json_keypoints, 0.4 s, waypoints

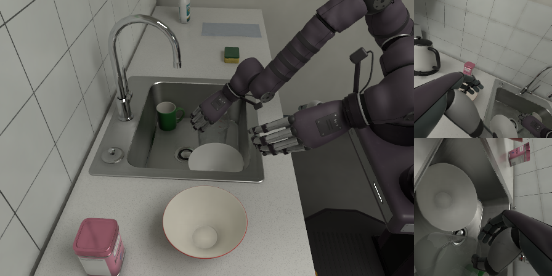R 693 -152 159, 38 -45 -81, 59 79 -16, 32, tips 15 19 139, 21 65 140, 4 65 140, -12 66 136, -27 69 121. L 519 167 437, 39 -67 -63, -82 -57 10, 114, tips 15 24 137, 21 -109 141, 4 -109 141, -13 -110 136, -28 -111 118. Camera 654 709 870, 3 -74 -67, -100 -5 1
{"right": {"points": [647.0, -98.5, 256.5, 677.3, -172.6, 163.5, 707.8, -131.7, 155.2], "thumb": [15.2, 18.7, 139.2], "index": [20.7, 65.3, 140.5], "middle": [4.1, 65.4, 140.2], "ring": [-12.5, 66.2, 136.0], "little": [-27.3, 69.1, 120.8]}, "left": {"points": [473.2, 247.5, 513.3, 464.5, 129.1, 443.9, 574.4, 205.0, 430.6], "thumb": [15.0, 24.4, 137.4], "index": [21.1, -109.3, 140.6], "middle": [4.0, -109.3, 140.5], "ring": [-12.6, -110.0, 135.9], "little": [-28.0, -111.1, 118.1]}}

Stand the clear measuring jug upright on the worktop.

{"right": {"points": [646.7, -98.2, 227.9, 676.9, -172.4, 134.8, 707.6, -131.2, 126.5], "thumb": [15.3, 18.4, 139.3], "index": [21.0, 65.3, 140.0], "middle": [4.1, 65.6, 140.3], "ring": [-12.5, 65.8, 136.0], "little": [-27.3, 69.0, 120.8]}, "left": {"points": [473.1, 247.5, 513.3, 464.5, 129.1, 443.9, 574.4, 205.0, 430.7]}}
